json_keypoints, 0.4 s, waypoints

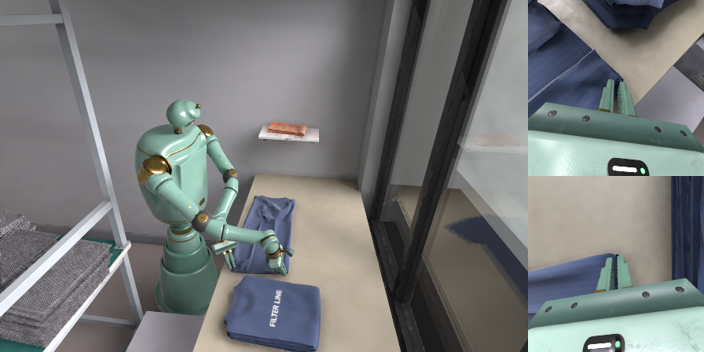R 660 -222 817, 33 15 -93, 15 -98 -11, 7. L 418 -257 818, 50 -42 -76, -72 -69 -8, 9. Base. Camera 877 -1267 1877, -25 85 -47, 96 29 1
{"right": {"points": [620.4, -240.6, 929.3, 657.8, -208.8, 819.0, 661.9, -235.7, 816.0]}, "left": {"points": [358.1, -206.5, 908.9, 407.7, -267.2, 816.9, 428.2, -247.3, 819.3]}, "base": [0.0, 0.0, 0.000]}

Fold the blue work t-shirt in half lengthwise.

{"right": {"points": [619.9, -239.0, 925.4, 657.5, -209.0, 814.8, 661.1, -233.0, 812.2]}, "left": {"points": [361.9, -204.7, 906.6, 411.7, -263.5, 813.8, 430.1, -245.7, 815.9]}, "base": [-0.2, 0.0, 0.000]}
